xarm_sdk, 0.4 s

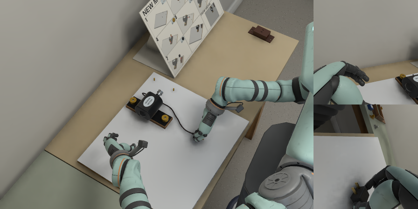R 392 -40 33, 37 2 -93, -6 100 0, 13, tips 13 22 104, 13 57 105, 5 38 53. L 557 157 153, -1 -71 -70, -100 2 0, 50, tips 13 -8 104, 18 -70 105, 4 -71 105. Base. Camera 142 731 1336, 27 -51 -82, -88 -47 0
right.set_servo_cartesian([391.5, -40.3, 32.9, -179.7, 21.8, -176.2])
right.set_gripper_position(136)
right.move_thumb(12.7, 21.6, 104.3)
right.move_index(12.7, 56.7, 105.0)
right.move_middle(5.5, 37.6, 53.1)
left.set_servo_cartesian([557.2, 157.4, 152.7, -179.9, -45.6, -91.2])
left.set_gripper_position(531)
left.move_thumb(12.8, -7.8, 104.4)
left.move_index(17.9, -70.5, 105.2)
left.move_middle(3.6, -70.9, 105.1)
base.move(0.0, 0.0, 0.0)

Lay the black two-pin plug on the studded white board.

right.set_servo_cartesian([391.6, -40.3, 33.1, -179.7, 21.8, -176.2])
right.set_gripper_position(156)
right.move_thumb(12.7, 20.5, 104.3)
right.move_index(12.7, 57.7, 105.0)
right.move_middle(5.5, 37.7, 53.0)
left.set_servo_cartesian([557.2, 157.3, 152.8, -179.8, -45.5, -91.2])
left.set_gripper_position(533)
left.move_thumb(13.0, -8.1, 104.1)
left.move_index(18.0, -70.8, 105.1)
left.move_middle(3.7, -71.0, 105.1)
base.move(0.0, 0.1, 0.0)
